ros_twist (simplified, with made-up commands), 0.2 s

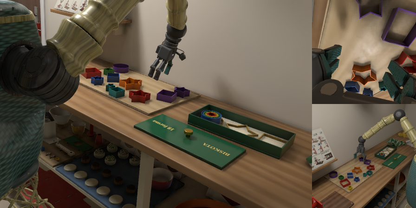R 784 -202 92, -1 28 -96, -100 -3 0, 104. Base. Camera -545 -835 533, 84 40 -37, 46 -88 9

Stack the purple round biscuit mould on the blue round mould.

twist: {linear: {x: 0.110, y: 0.220, z: 0.006}, angular: {x: 0.16, y: 0.02, z: -0.11}}
gripper: {position: 0.104}
cmd_vel: {linear: {x: 0.000, y: 0.000}, angular: {z: 0.00}}
